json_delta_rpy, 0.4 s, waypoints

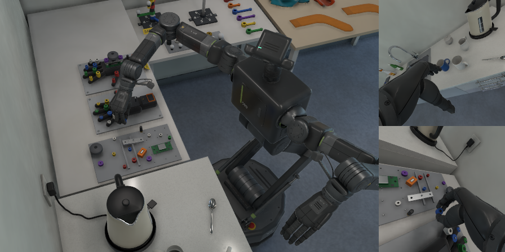R 517 -316 931, 6 4 -100, 85 52 7, 11, tips 14 33 124, 25 58 125, 6 59 125, -10 42 56, -22 42 51. L 351 503 1201, 0 0 -100, -100 0 0, 96, tips 15 12 123, 21 -106 124, 4 -106 125, -13 -107 122, -28 -104 102. Base. Camera 914 705 2250, -37 -50 -78, -83 55 4

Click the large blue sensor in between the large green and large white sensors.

{"right": {"position": {"x": 19.9, "y": -88.1, "z": -3.9}, "rotation": {"roll": -0.3, "pitch": -0.2, "yaw": 6.5}, "grip": 0.00, "thumb": {"thumb_x": 2.1, "thumb_y": 15.9, "thumb_z": -5.0}, "index": {"index_x": -2.1, "index_y": -8.6, "index_z": -2.9}, "middle": {"middle_x": -0.5, "middle_y": -6.8, "middle_z": -2.9}, "ring": {"ring_x": -0.4, "ring_y": -0.4, "ring_z": 0.4}, "little": {"little_x": 0.4, "little_y": 0.0, "little_z": -0.1}}, "left": {"position": {"x": 0.3, "y": -0.2, "z": -0.2}}, "base": {"forward": 0.0, "left": -0.4, "turn_left": 0.0}}
